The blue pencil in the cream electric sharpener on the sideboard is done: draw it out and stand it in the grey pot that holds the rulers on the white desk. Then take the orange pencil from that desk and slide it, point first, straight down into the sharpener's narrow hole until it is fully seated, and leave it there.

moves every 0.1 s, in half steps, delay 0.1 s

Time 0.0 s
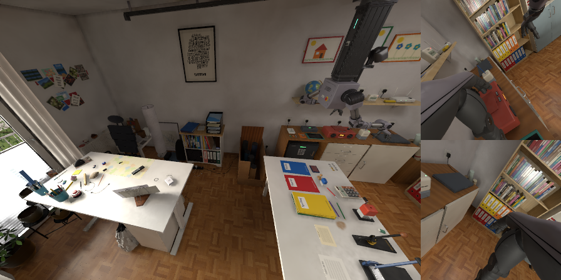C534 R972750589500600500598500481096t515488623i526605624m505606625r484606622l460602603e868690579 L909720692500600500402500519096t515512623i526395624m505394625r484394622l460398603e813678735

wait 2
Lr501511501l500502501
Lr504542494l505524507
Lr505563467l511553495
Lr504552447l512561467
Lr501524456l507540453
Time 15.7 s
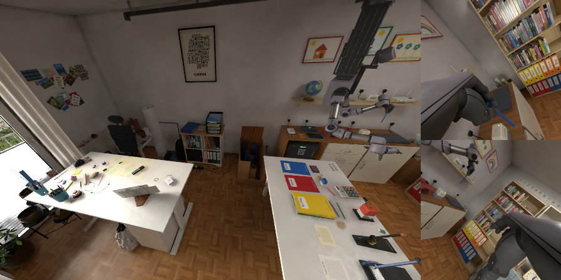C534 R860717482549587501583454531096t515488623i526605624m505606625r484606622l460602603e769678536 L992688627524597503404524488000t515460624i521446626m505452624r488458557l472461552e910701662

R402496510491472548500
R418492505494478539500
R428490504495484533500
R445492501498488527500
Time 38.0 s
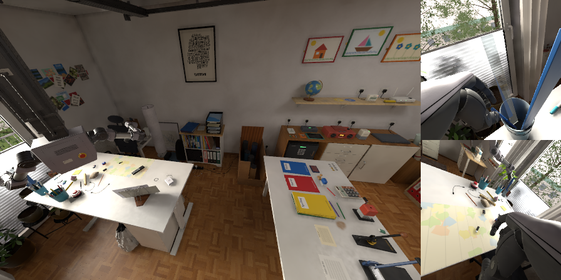C534 R231742615500600500416500446030t515515613i524576610m505544574r489540566l473538560e298693568 L007759475505593536593508465018t515469624i522436625m505437625r489460562l473462557e105705429

R500494498t500504496i500498499 L488418451t500499500
R500494498t501507494i500495499m500500497r500500498l500500498 L494412452498500500500i500501500r500500502
R500494500t500499498i500502500m500500501r500500501l500500501 L505410467496502501500l500500501
R500494502 L524414500492502503500
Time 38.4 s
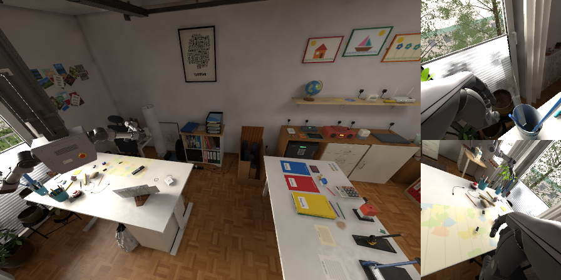C534 R231740615500600500416500446020t516521609i523570608m505543572r489541565l473538558e299692568 L006741466505594535593509465016t515468624i522437625m505437625r489460566l473463559e104701417

R500494502m500500502 L540420534488504504500
R500492502 L549426555485504505500
R500492500 L550430559485504506500
R500494500 L553434562487504506500
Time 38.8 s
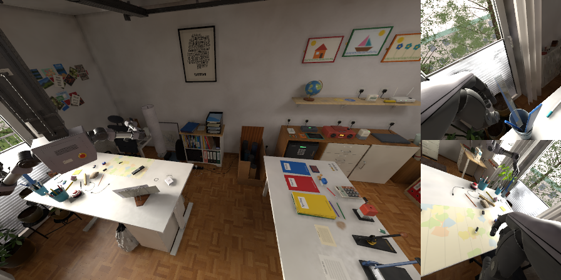C534 R231739615500600500416500446027t515517609i524576609m505543574r489541566l473538560e299691568 L014724473502597526592508462016t515468624i522437626m505437625r489460566l473463559e105700411

R500494500 L557440568486504504500
R500494500 L556446572485504505500
R500494500 L557450576485504505500
R500494500 L557454578486504504500
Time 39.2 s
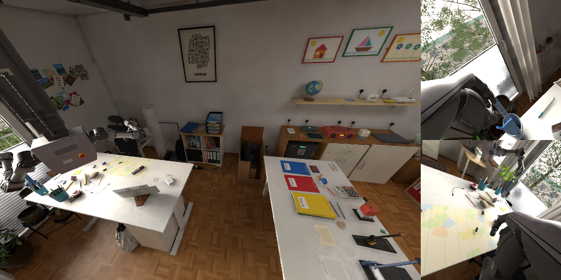C534 R231738615500600500416500446027t515517609i524576609m505543574r489541566l473538560e300690569 L026711487498599515591509459016t515468624i522437626m505437625r489460566l473463559e106705423

R500494500 L557458580486504504500
R500494500 L558464582485504505500
R500494502 L555468578486504504500
L534480549492504503500
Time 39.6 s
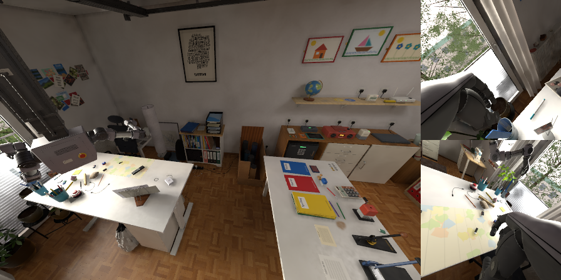C534 R231736615500600500416500446027t515517609i524576609m505543574r489541566l473538560e300689569 L039702504494600505590508456016t515468624i522437626m505437625r489460566l473463559e111709450

L511494518496502501500
hold
hold
hold
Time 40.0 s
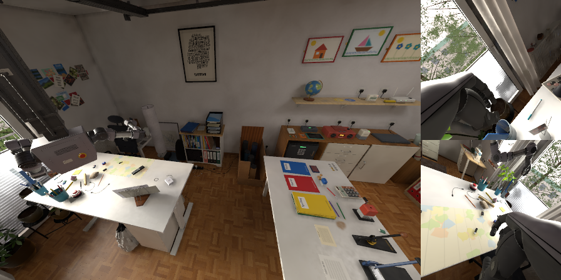C534 R231736615500600500416500446027t515517609i524576609m505543574r489541566l473538560e300688569 L041700508493600503589507455016t515468624i522437626m505437625r489460566l473463559e114709460

L500500500
B499499501
B498498505
B496496510
B494494515
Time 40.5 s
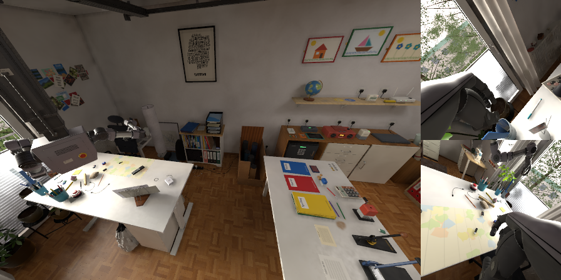C534 R230736616500600500416500445027t515517609i524576609m505543574r489541566l473538560e300688570 L042700506493600503589507456016t515468624i522437626m505437625r489460566l473463559e115708460

B492492520
B491489526
B489487531
B486485536
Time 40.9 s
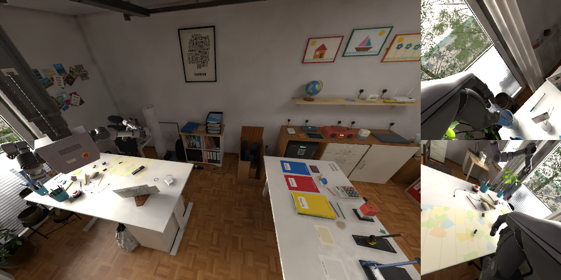C534 R225736616500600500420500440027t515517609i524576609m505543574r489541566l473538560e298688574 L045700494493600502592507462016t515468624i522437626m505437625r489460566l473463559e120708454

B484483540
B483481545
B482479551
B481477554
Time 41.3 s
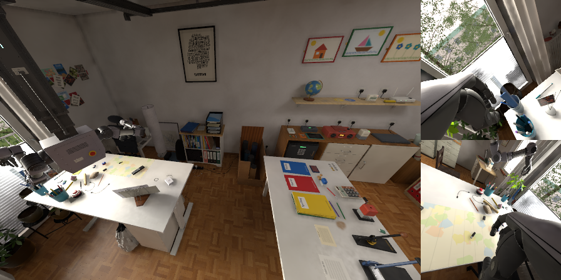C534 R216736616500600500429500430027t515517609i524576609m505543574r489541566l473538560e294689583 L053700472493600502596507474016t515468624i522437626m505437625r489460566l473463559e132709442

B479475558
B477473562
B476472567
B475471569
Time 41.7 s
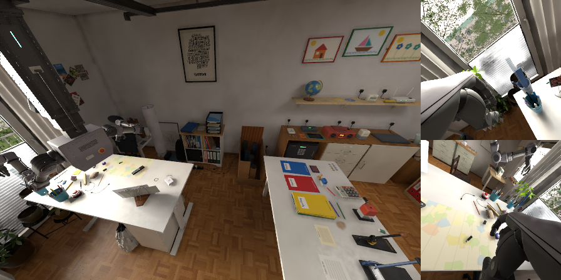C534 R203736615500600500442500418027t515517609i524576609m505543574r489541566l473538560e286689596 L068700443493600500599507492016t515468624i522437626m505437625r489460566l473463559e150709429

B474469571
B473467576
B472466578
B472466579
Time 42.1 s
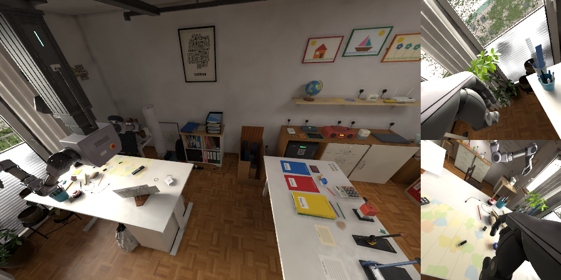C534 R188736609500600500462500408027t515517609i524576609m505543574r489541566l473538560e273689609 L094700413493600499599507514016t515468624i522437626m505437625r489460566l473463559e177709417

B471465580
B471464583
B470463586
B469463586
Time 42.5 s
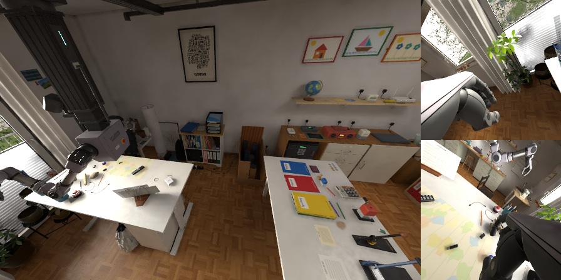C534 R175736601501600500482500402027t515517609i524576609m505543574r489541566l473538560e256689620 L125700389493600497594507534016t515468624i522437626m505437625r489460566l473463559e209709410

B469463585
B470463585
B470462586
B470463586
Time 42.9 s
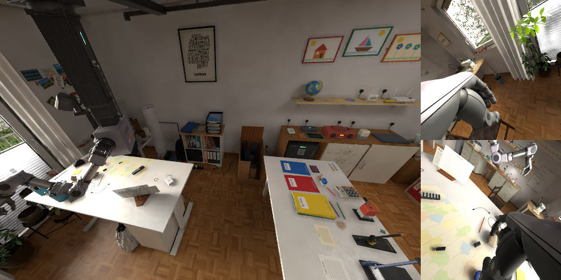C534 R160736586501600500512500401027t515517609i524576609m505543574r489541566l473538560e235689627 L174700368494600495579507560016t515468624i522437626m505437625r489460566l473463559e245709412

B470464585
B470463585
B470463584
B471464582
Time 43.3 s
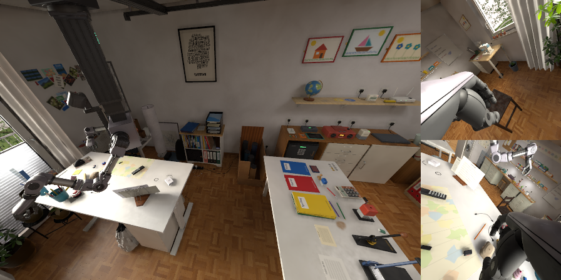C534 R153736571501600500534500406027t515517609i524576609m505543574r489541566l473538560e213689628 L215700362496600494564507577016t515468624i522437626m505437625r489460566l473463559e277709423

B471465581
B472467578
B473468574
B474469573
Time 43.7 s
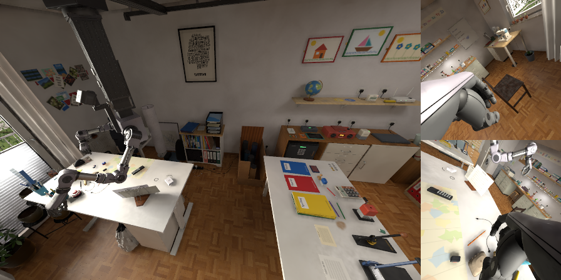C534 R148736552500600500558500418027t515517609i524576609m505543574r489541566l473538560e193689624 L264700368497600493541507591016t515468624i522437626m505437625r489460566l473463559e305709440

B476471568
B477472565
B477473562
B478475559
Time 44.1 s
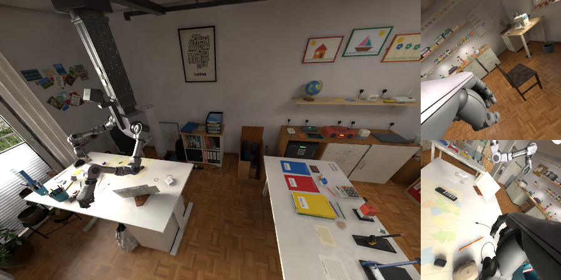C534 R147736537500600500573500432027t515517609i524576609m505543574r489541566l473538560e177689617 L299700381499600493521507597016t515468624i522437626m505437625r489460566l473463559e325709461

B480478554
B482479549
B483480546
B485483541
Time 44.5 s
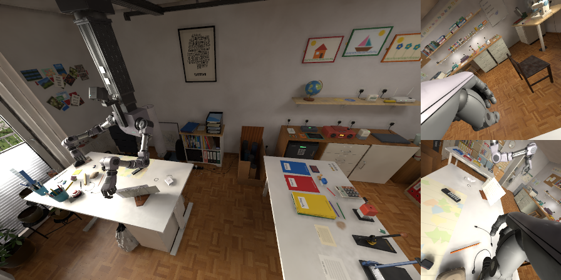C534 R149736526500600500583500445027t515517609i524576609m505543574r489541566l473538560e165689609 L324700396500600493505507600016t515468624i522437626m505437625r489460566l473463559e337709480

B487485537
B489487531
B490489525
B492492521
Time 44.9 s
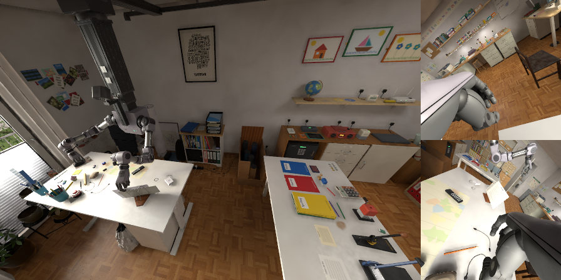C534 R151736519500600500588500453027t515517609i524576609m505543574r489541566l473538560e158689602 L338700406501600493496507600016t515468624i522437626m505437625r489460566l473463559e344709493

B494494516
B496496511
B498498505
hold
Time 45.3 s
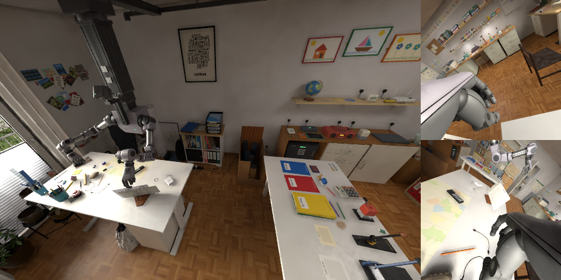C534 R153736516500600500591500458027t515517609i524576609m505543574r489541566l473538560e155688599 L345700413501600493491507599016t515468624i522437626m505437625r489460566l473463559e346709500

hold
R514538502500488500500t500504500i500498500 L471502511493512509500t500503500i500498500m500498500
R529576505500476500500t500507500i500495500 L441502522486524516500i500497500m500497500
R540596508500472500500t500510500i499492500 L431504527485528519500
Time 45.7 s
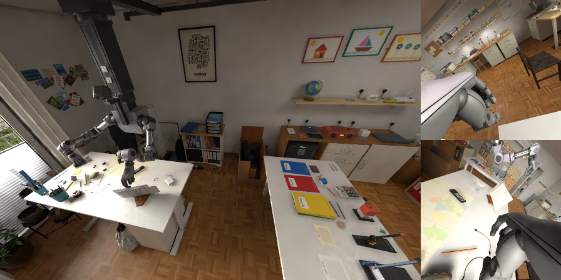C534 R155742516500600500593500463025t515519609i523575609m505543574r489541566l473538560e157691598 L340701414496599490496510599018t515470624i522437626m505437625r489460566l473463560e346710501

R531592505500474500500t500510500i499490500 L431504525483528521500
R527592504500478500500t500500499i500499499r500500499 L431504525483530521500
R527594504500478502500t501504498i500495498m500500498r500500497l500500498 L431504525483530521500
R525594504500480502500t500495500i500498501m500500501r500499500l500499500 L431504525485530521500
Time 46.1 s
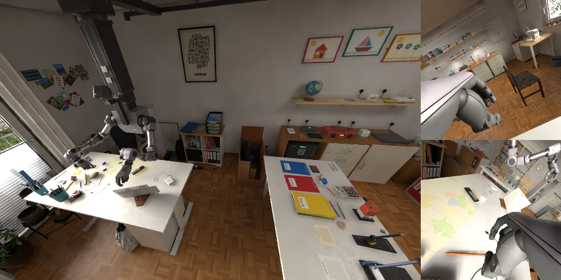C534 R161762517501600500598499481013t516527608i523567609m505543574r489541566l473538560e169708592 L325701419479596480515523596022t515471624i522435626m505435625r489460566l473463559e347717509

R523594502500482502500t500500501m500500501l500500501 L431504525485530521500
R523596504500482502500t500501501i500498501l500500501 L429504526483530521500
R521592503500484502500 L429504524483528521500
R519586503500486500500t500502499i500497499 L429504524483528521500
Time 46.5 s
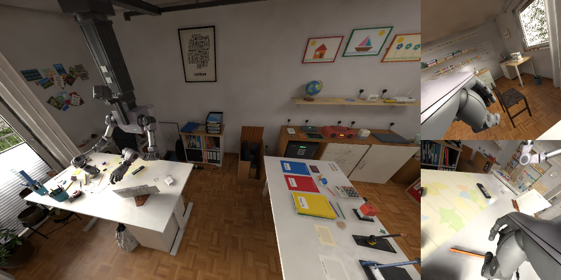C534 R167783518500600500600500495011t516527609i522564610m505543575r489540566l473537560e181719584 L309702424461589475531537587022t515471624i522435626m505435625r489460566l473463560e346722516

R514574502500488500500t500507497i499492496m500500497r500501498l500500498 L434504521485528521500
R511544502500492502500t500501500i500500501m500500499r500501500l500500499 L460504515490518514500
Ri500502501m500500501l500500501
R498500500m500500502r500500501l500500501
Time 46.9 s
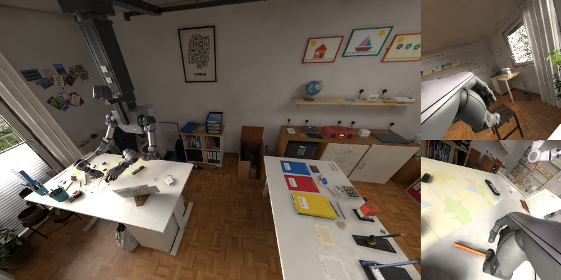C534 R169796518500600500600500502005t516531607i522560609m505543573r489540565l473538559e189723576 L298702428448582475539549578022t515471624i522435626m505435625r489460566l473463560e343725521

Rm500500501
R498504500i500501500
R498522500
R498540500
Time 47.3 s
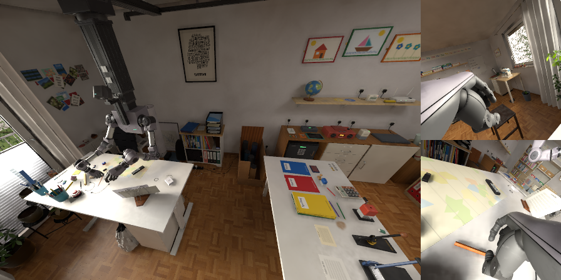C534 R169797519500600500600500502009t516529608i522563609m505543575r489540566l473538560e189723576 L298702428448581475539549578022t515471624i522435626m505435625r489460566l473463560e344725522

R498540498
R498530500
R498522500 L498500500
R500518500
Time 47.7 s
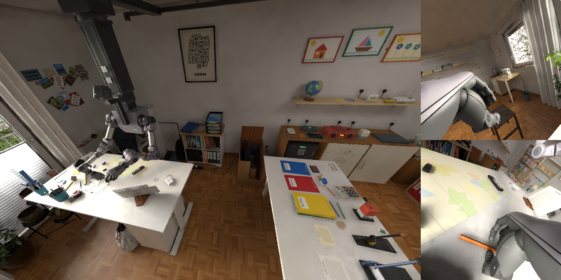C534 R168804519500600500600500502009t516529608i522563609m505543575r489540566l473538560e190722570 L298702428448581475538549578022t515471624i522435626m505435625r489460566l473463560e344725522

R502510500
Rt499500501
Ri500500501
hold
Rt499501501i500499501
R502504502t499504501i499496501
R502502502
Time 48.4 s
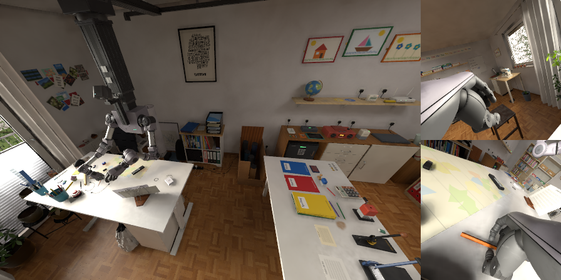C534 R168805519500600500600500502008t516530608i522563609m505543575r489540566l473538560e191722568 L298702428448581475538549578022t515471624i522435626m505435625r489460566l473463560e343725522

Ri500496501
R502502502t500502500i500495500
Rt500502500
Rt500503500i500495500
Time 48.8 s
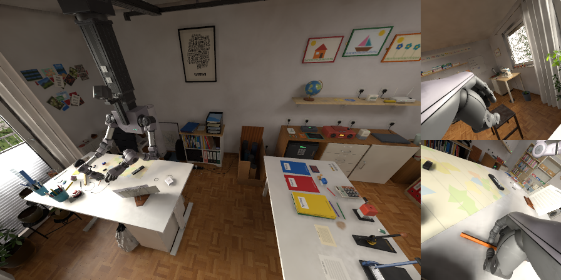C534 R168805518500600500600500502002t515534608i522558609m505543575r489540566l473538560e191722568 L298702428448581475538549578022t515471624i522435626m505435625r489460566l473463560e343725522

R502500502i500496500
Rt500503500i500496500
R500502502t500500499i500499499m500500499
Rt501503498i500498498m500500497r500500497l500500498
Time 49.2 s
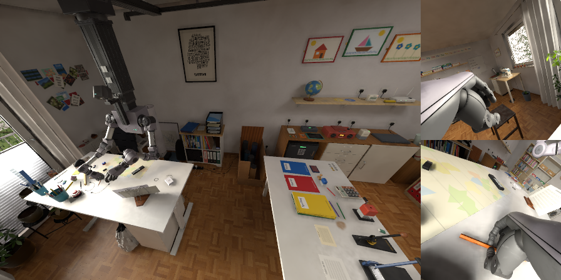C534 R168805519500600500600500502000t515536608i521553610m505543575r489540566l473538560e191722569 L298702428448581475538549578022t515471624i522435626m505435625r489460566l473463560e343725522

hold
Rt501504499i500497499m500500497r500500497l500500497
Rm500500497r500500497
Ri500497499m500500497r500500497l500500498
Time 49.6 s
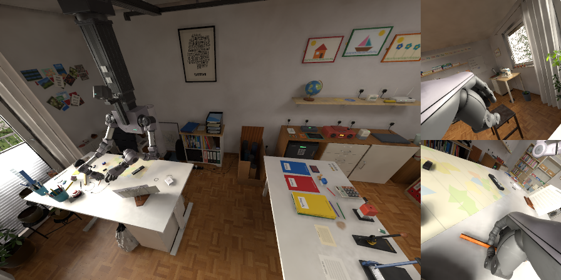C534 R168805519500600500600500502000t515537607i521553609m505543571r489540563l473538557e191722568 L298702428448581475538549578022t515471624i522435626m505435625r489460566l473463560e343725522

Rm500500497l500500498
Rm500500497r500501498l500500498
R502500500 L498500500500502500500
R502488500 L485502505497508505500
